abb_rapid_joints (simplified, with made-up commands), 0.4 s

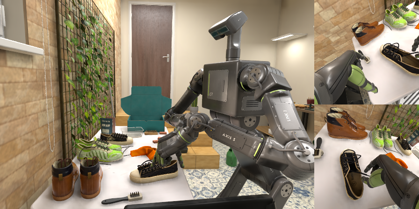R joints 30 26 -81 124 -8 -108 122, 341 -54 79, 20 25 -95, 78 -63 0, 5, tips 15 32 124, 16 62 126, 7 44 73, -10 41 63, -21 39 58. L joints 15 44 -33 126 38 -69 38, 396 140 133, -8 -23 -97, -96 28 1, 71, tips 16 12 123, 15 -104 124, 7 -43 74, -10 -40 66, -21 -39 60. Torso joints 453. Base. Camera 643 811 467, -29 -95 -13, -96 29 2
T_ROB_R: MoveAbsJ [29.7,25.6,-80.7,124.4,-7.6,-107.7,121.8], v10, fine, tool0;
T_ROB_R: g_MoveTo 5.2;
T_ROB_R: Set_thumb [15.2,32.4,124.4];
T_ROB_R: Set_index [16.0,61.6,125.5];
T_ROB_R: Set_middle [6.5,43.6,72.5];
T_ROB_R: Set_ring [-9.7,41.1,62.6];
T_ROB_R: Set_little [-21.3,38.9,58.0];
T_ROB_L: MoveAbsJ [14.7,44.4,-32.5,126.3,37.9,-69.1,37.9], v10, fine, tool0;
T_ROB_L: g_MoveTo 70.9;
T_ROB_L: Set_thumb [15.6,12.4,122.9];
T_ROB_L: Set_index [15.4,-103.5,124.5];
T_ROB_L: Set_middle [6.6,-43.3,74.3];
T_ROB_L: Set_ring [-9.8,-40.3,65.8];
T_ROB_L: Set_little [-21.5,-39.1,59.5];
Set_torso [452.5];
Set_base [0.0,0.0,0.0];

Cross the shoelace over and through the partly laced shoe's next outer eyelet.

T_ROB_R: MoveAbsJ [29.8,26.2,-80.2,126.2,-7.3,-109.0,121.3], v30, fine, tool0;
T_ROB_R: g_MoveTo 7.0;
T_ROB_R: Set_thumb [15.6,30.7,124.3];
T_ROB_R: Set_index [15.4,63.1,125.2];
T_ROB_R: Set_middle [6.5,43.6,74.5];
T_ROB_R: Set_ring [-9.6,40.9,66.0];
T_ROB_R: Set_little [-21.3,38.8,60.0];
T_ROB_L: MoveAbsJ [14.3,42.3,-32.9,126.7,34.5,-70.6,40.9], v30, fine, tool0;
T_ROB_L: g_MoveTo 54.0;
T_ROB_L: Set_thumb [14.6,-4.6,124.9];
T_ROB_L: Set_index [14.4,-91.5,125.5];
T_ROB_L: Set_middle [6.3,-43.8,74.0];
T_ROB_L: Set_ring [-9.8,-39.7,65.8];
T_ROB_L: Set_little [-21.3,-39.1,59.6];
Set_base [-0.2,-0.1,0.0];
